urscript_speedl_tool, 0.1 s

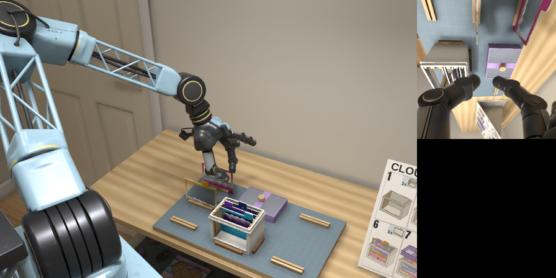R 21 789 1098, 37 93 -9, 49 -11 86, 20, tips 0 -23 176, 30 124 157, 0 20 178, -30 124 157. Base. Camera 1767, -2 53 85, 100 4 0

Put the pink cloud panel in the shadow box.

speedl(in_tool([0.164, 0.148, -0.041, 0.02, -0.02, 0.00]), a=5)
rq_move(221)
set_thumb([0.000, 0.000, 0.000])
set_index([0.000, 0.000, 0.000])
set_middle([0.000, 0.000, 0.000])
set_ring([0.000, 0.000, 0.000])
set_base([0.000, 0.000, 0.00])
